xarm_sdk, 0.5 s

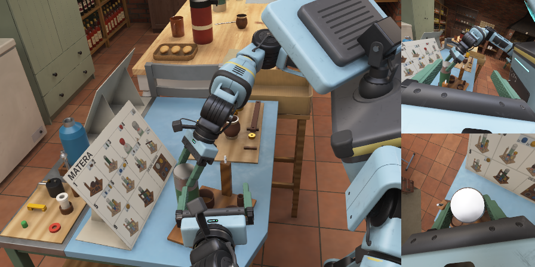R 553 51 212, 41 34 -85, 65 -76 1, 67. L 404 280 384, 21 -98 -7, -98 -21 5, 110. Base. Camera 254 812 909, 25 -78 -57, -96 -25 -8
right.set_servo_cartesian([553.0, 51.3, 211.8, 179.5, -32.0, 40.5])
right.set_gripper_position(517)
left.set_servo_cartesian([404.4, 280.0, 384.2, 146.8, -85.2, -44.7])
left.set_gripper_position(850)
base.move(0.0, 0.0, 0.0)

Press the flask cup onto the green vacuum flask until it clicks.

right.set_servo_cartesian([553.1, 51.7, 209.8, 179.8, -30.7, 40.3])
right.set_gripper_position(601)
left.set_servo_cartesian([406.4, 280.6, 383.9, 145.9, -85.2, -43.8])
